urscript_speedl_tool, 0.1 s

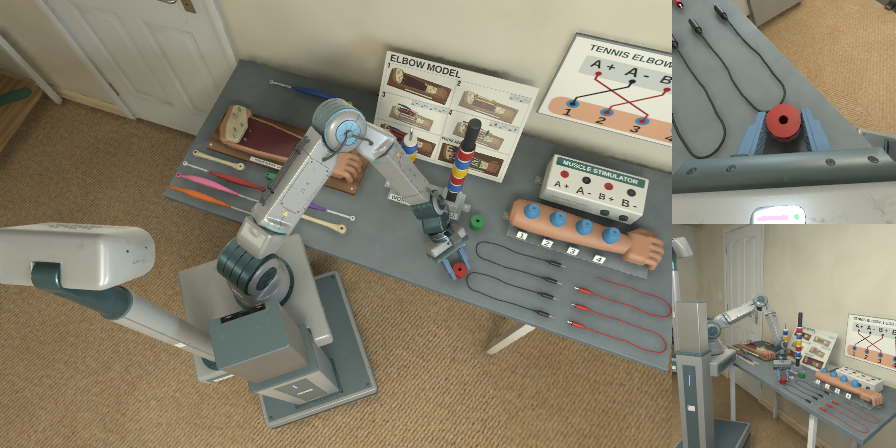R 241 1299 399, 41 71 -58, -82 1 -58, 39. Base. Camera 1324, -7 92 39, 100 8 0

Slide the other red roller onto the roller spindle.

speedl(in_tool([0.026, 0.003, -0.054, 0.00, -0.04, 0.00]), a=5)
rq_move(187)
set_base([0.000, 0.000, 0.00])
